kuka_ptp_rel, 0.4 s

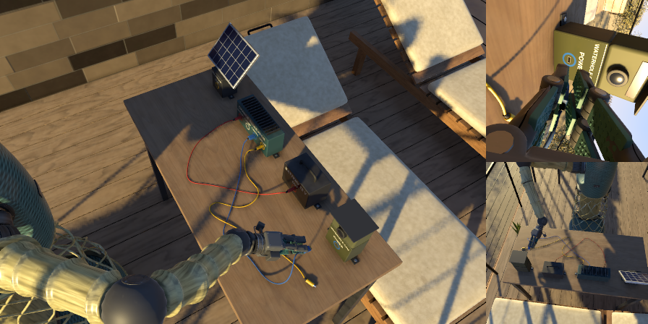R joints 131 50 12 108 9 47 47, 846 -536 98, 85 -32 -42, 36 -22 90, 9. Torso joints 646. Base. Camera 410 -889 1277, 31 50 -81, 86 -51 1

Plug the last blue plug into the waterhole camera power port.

PTP_REL {A1 -9.74, A2 -2.51, A3 2.87, A4 -4.67, A5 -8.45, A6 13.41, A7 3.41}
GRIP(0.3)
